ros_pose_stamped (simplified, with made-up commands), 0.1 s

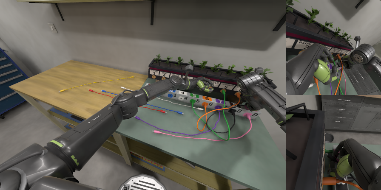R 600 -515 80, 45 -15 -88, -50 -86 -10, 12, tips 17 28 107, 18 66 108, 6 43 74, -10 41 66, -21 39 59. L 579 -286 176, -36 -91 -21, -93 37 -1, 9, tips 18 -30 107, 18 -63 107, 6 -44 74, -10 -40 66, -21 -39 60. Base. Camera 106 13 504, 72 15 -68, 20 -98 0
right_pose: {position: {x: 0.6002, y: -0.5146, z: 0.0803}, orientation: {x: 0.933, y: -0.263, z: 0.244, w: 0.013}}
right_gripper: {position: 0.0116}
right_thumb: {thumb_x: 0.0171, thumb_y: 0.0280, thumb_z: 0.1067}
right_index: {index_x: 0.0176, index_y: 0.0657, index_z: 0.1080}
right_middle: {middle_x: 0.0063, middle_y: 0.0434, middle_z: 0.0744}
right_ring: {ring_x: -0.0101, ring_y: 0.0405, ring_z: 0.0657}
right_little: {little_x: -0.0214, little_y: 0.0394, little_z: 0.0591}
left_pose: {position: {x: 0.5794, y: -0.2863, z: 0.1761}, orientation: {x: 0.434, y: -0.646, z: 0.354, w: 0.519}}
left_gripper: {position: 0.0088}
left_thumb: {thumb_x: 0.0178, thumb_y: -0.0298, thumb_z: 0.1065}
left_index: {index_x: 0.0181, index_y: -0.0634, index_z: 0.1072}
left_middle: {middle_x: 0.0065, middle_y: -0.0438, middle_z: 0.0741}
left_ring: {ring_x: -0.0097, ring_y: -0.0400, ring_z: 0.0663}
left_little: {little_x: -0.0213, little_y: -0.0394, little_z: 0.0595}
base: {forward: 0.0000, left: 0.0000, turn_left: 0.000}

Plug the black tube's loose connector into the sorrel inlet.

right_pose: {position: {x: 0.5995, y: -0.5159, z: 0.0676}, orientation: {x: 0.936, y: -0.254, z: 0.243, w: 0.012}}
right_gripper: {position: 0.0127}
right_thumb: {thumb_x: 0.0163, thumb_y: 0.0268, thumb_z: 0.1070}
right_index: {index_x: 0.0175, index_y: 0.0655, index_z: 0.1079}
right_middle: {middle_x: 0.0062, middle_y: 0.0436, middle_z: 0.0738}
right_ring: {ring_x: -0.0102, ring_y: 0.0406, ring_z: 0.0657}
right_little: {little_x: -0.0211, little_y: 0.0393, little_z: 0.0591}
left_pose: {position: {x: 0.5793, y: -0.2862, z: 0.1763}, orientation: {x: 0.434, y: -0.646, z: 0.354, w: 0.519}}
left_gripper: {position: 0.0090}
left_thumb: {thumb_x: 0.0178, thumb_y: -0.0297, thumb_z: 0.1067}
left_middle: {middle_x: 0.0065, middle_y: -0.0432, middle_z: 0.0736}
left_ring: {ring_x: -0.0098, ring_y: -0.0400, ring_z: 0.0657}
left_little: {little_x: -0.0208, little_y: -0.0394, little_z: 0.0589}
base: {forward: 0.0000, left: -0.0002, turn_left: -0.001}
